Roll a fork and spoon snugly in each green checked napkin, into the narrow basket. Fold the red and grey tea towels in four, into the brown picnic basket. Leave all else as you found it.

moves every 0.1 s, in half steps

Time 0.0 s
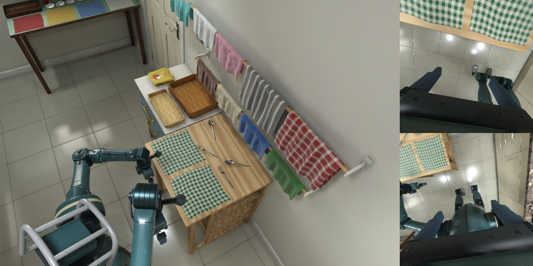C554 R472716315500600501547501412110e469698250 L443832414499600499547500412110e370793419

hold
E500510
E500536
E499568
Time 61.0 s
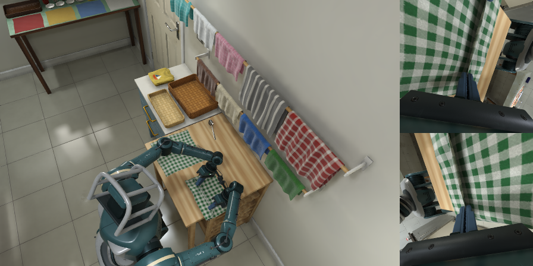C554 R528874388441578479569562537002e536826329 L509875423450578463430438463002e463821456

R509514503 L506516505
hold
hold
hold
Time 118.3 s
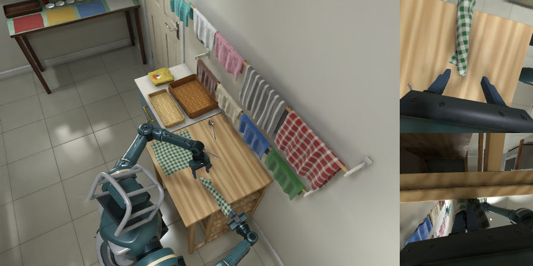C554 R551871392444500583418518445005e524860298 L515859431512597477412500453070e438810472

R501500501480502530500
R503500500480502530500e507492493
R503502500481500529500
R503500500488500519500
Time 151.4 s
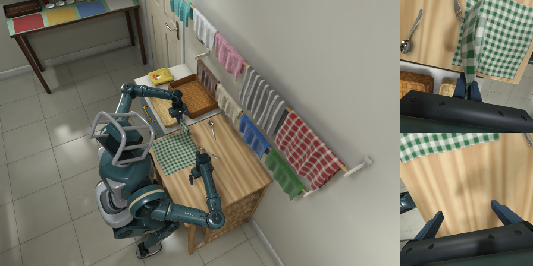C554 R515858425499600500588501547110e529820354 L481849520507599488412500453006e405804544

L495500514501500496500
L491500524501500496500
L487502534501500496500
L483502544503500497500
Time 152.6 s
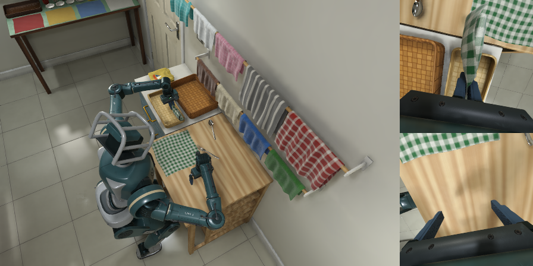C554 R515858425499600500588501547110e529820354 L468852552516599493412510453006e386806543

L477506556504500496500
L477506550503500494500
L480508542501500496500
L484514534
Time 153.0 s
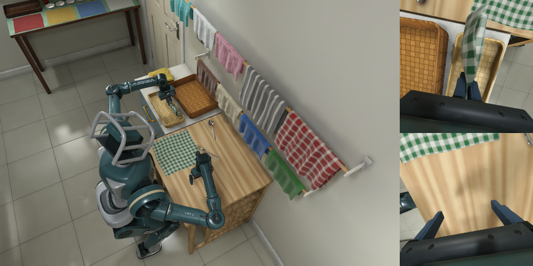C554 R515858425499600500588501547110e529820354 L463853562519598494413514453006e382807542

L485520530
L485526527
L484532526
L486534523
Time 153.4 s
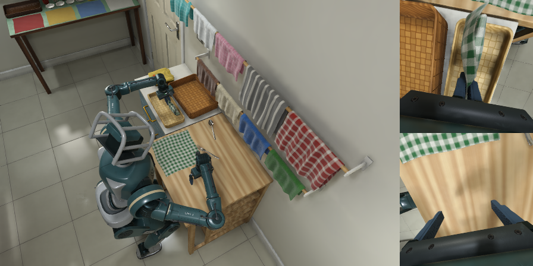C554 R515858425499600500588501547110e529820354 L460859568519598494413514453006e381808542

L489532520
L493524516
L495518509
hold
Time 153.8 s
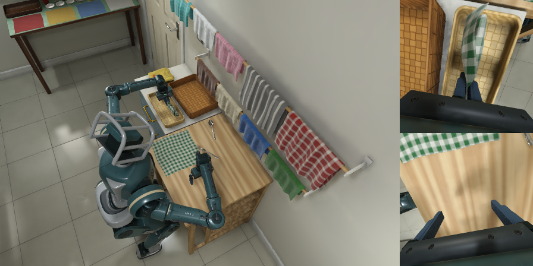C554 R515858425499600500588501547110e529820354 L459864570519598494413514453006e380809542

L499502501
hold
hold
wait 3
L506502497
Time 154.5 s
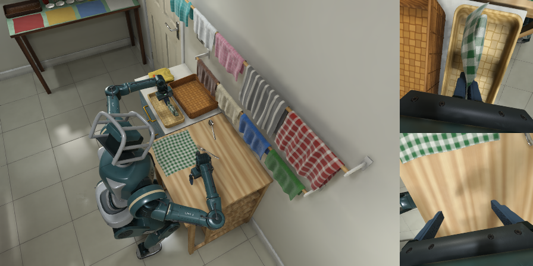C554 R515858425499600500588501547110e529820354 L459864571519598494413514453006e380809542

L510508493
L512514490
L515516487e506496503
L514516488
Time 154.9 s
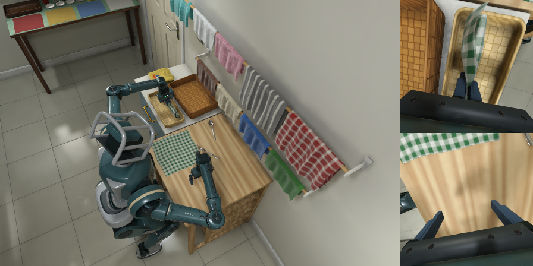C554 R515858425499600500588501547110e529820354 L461866569519598494413514453006e382809542

L511516491
L506518494
L501516499
L499516501
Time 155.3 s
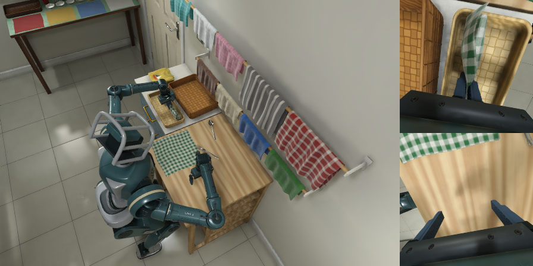C554 R515858425499600500588501547110e529820354 L463870567519598494413514453006e383809543

L497516503
L497516503
L496514504
L496514504
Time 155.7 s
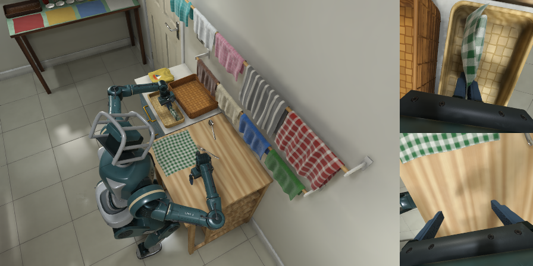C554 R515858425499600500588501547110e529820354 L462874568519598494413514453006e383810543

L496512502
L497508500
L499504501
hold
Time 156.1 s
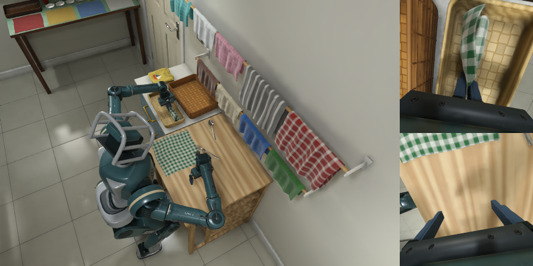C554 R515858425499600500588501547110e529820354 L461876568519598494413514453006e383810542

hold
L500502500
hold
hold
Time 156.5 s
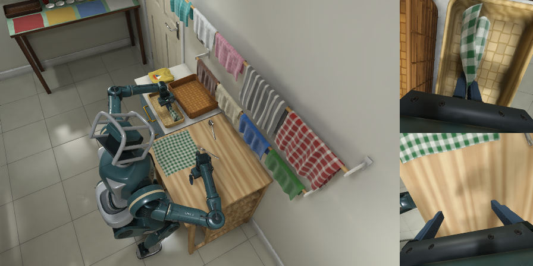C554 R515858425499600500588501547110e529820354 L461876568519598494413514453006e383810542

hold
L500500500500500500510
hold
L500500500500500500505
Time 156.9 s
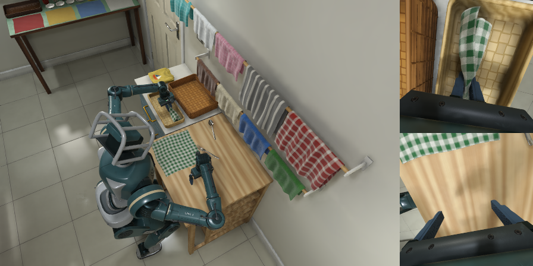C554 R515858425499600500588501547110e529820354 L461876568519598494413514453016e383810542

hold
L497500500
hold
hold
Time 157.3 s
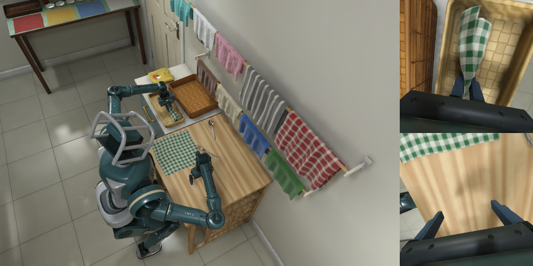C554 R515858425499600500588501547110e529820354 L461876568519598494413514453013e382810542

hold
hold
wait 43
L500500500500500500506
hold
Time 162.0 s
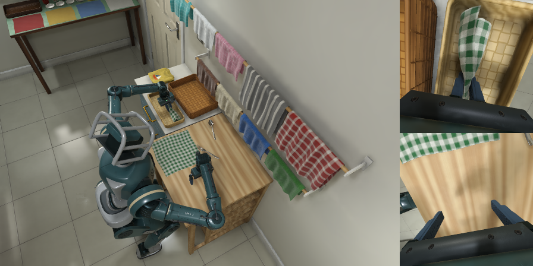C554 R515858425499600500588501547110e529820354 L461876568519598494413514453013e382810542

L499500499500500500511
hold
L499500499500500500506
L499500499
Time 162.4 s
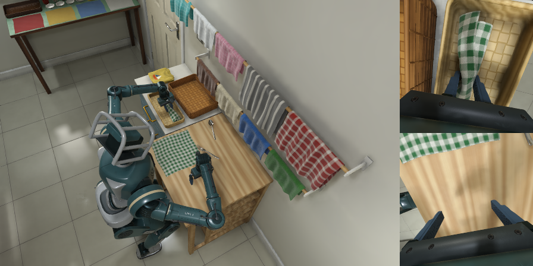C554 R515858425499600500588501547110e529820354 L461876568519598494413514453032e382810542

L499498499500500500506
hold
L500496500
L497490500
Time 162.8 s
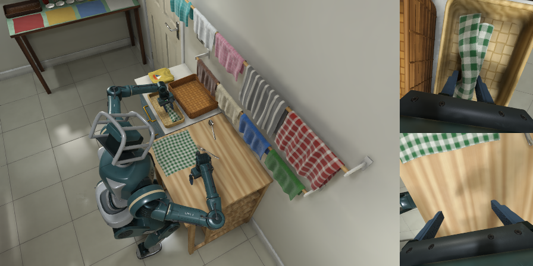C554 R515858425499600500588501547110e529820354 L460876568519598494413514453038e382810542

L497484500
L496478502
L494472503
L492466503
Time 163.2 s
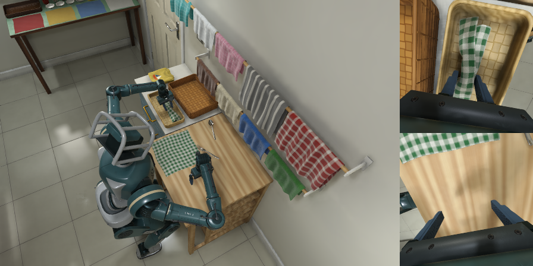C554 R515858425499600500588501547110e529820354 L460871568519598494413514453038e381809542

L492460503
L492458503
L492460503
L487458505497500503500
